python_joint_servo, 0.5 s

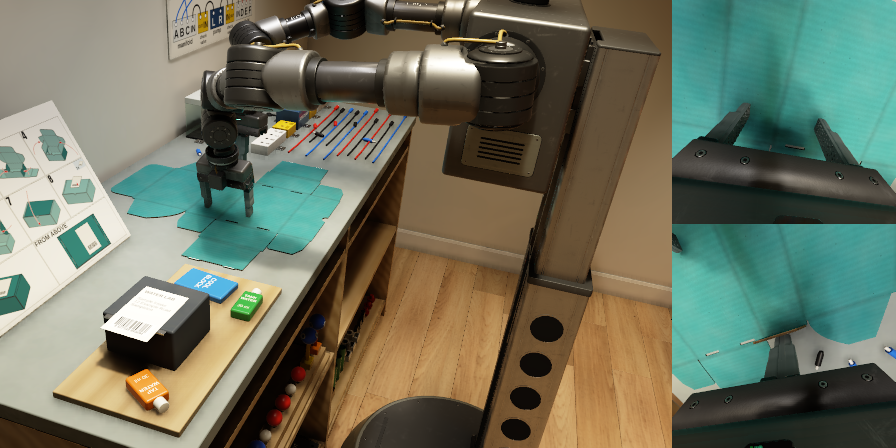R joints 89 7 -116 54 -65 16 58, 641 -137 61, 1 6 -100, 99 -11 0, 0. L joints 84 2 -113 60 -56 12 62, 597 26 16, 0 -21 -98, -100 0 0, 90. Torso joints 799. Base. Camera 50 1160 663, 22 -85 -47, -95 -29 8
right.servo_j([1.561, 0.115, -2.016, 0.947, -1.143, 0.283, 1.006])
right.gripper.move(0.000)
left.servo_j([1.463, 0.030, -1.969, 1.043, -0.985, 0.205, 1.081])
left.gripper.move(0.090)
torso.move(0.799)
base.move(0.000, 0.000, 0.000)

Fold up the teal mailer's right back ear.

right.servo_j([1.484, 0.012, -2.072, 0.781, -1.071, 0.344, 0.881])
left.servo_j([1.442, 0.022, -1.981, 1.017, -0.969, 0.202, 1.069])
torso.move(0.798)
